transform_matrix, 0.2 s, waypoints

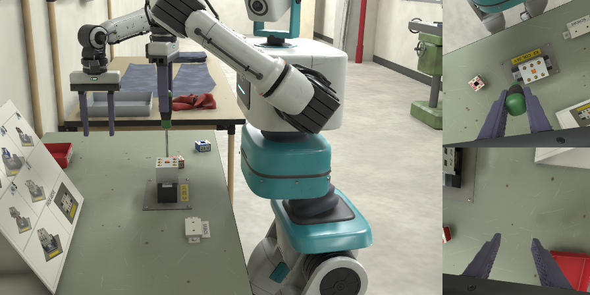R 514 -213 130, 0 0 -100, 100 -3 0, 58. L 328 -115 223, 0 0 -100, 26 97 0, 29. Base. Camera 332 1204 538, -11 -94 -31, -99 11 1
right matrix: 0.027 1.000 0.001 0.514 1.000 -0.027 0.000 -0.213 0.000 0.001 -1.000 0.130; gripper: 0.058
left matrix: -0.966 0.258 0.002 0.328 0.258 0.966 0.002 -0.115 -0.002 0.002 -1.000 0.223; gripper: 0.029
base: 0.000 0.000 0.000

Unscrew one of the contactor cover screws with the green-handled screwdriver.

right matrix: 0.027 1.000 0.001 0.514 1.000 -0.027 0.000 -0.212 0.000 0.001 -1.000 0.131
left matrix: -0.760 0.650 0.003 0.327 0.650 0.760 0.000 -0.116 -0.002 0.002 -1.000 0.223; gripper: 0.019
